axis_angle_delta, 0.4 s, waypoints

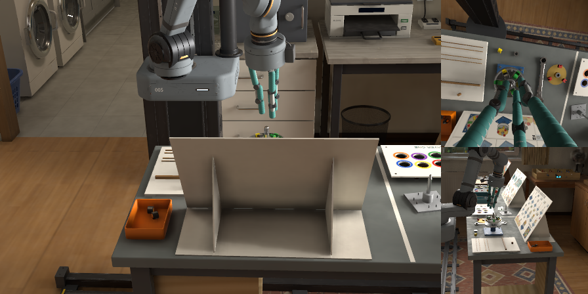R 376 307 982, -17 6 -98, -76 62 17, 24. Base. Camera 1819 334 1593, -89 -10 -45, -9 100 -4

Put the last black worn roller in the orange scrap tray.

position: -1.1 -2.0 -1.5; rotation: -0.43 0.10 -0.89 37.1
base: 0.0 0.0 0.0
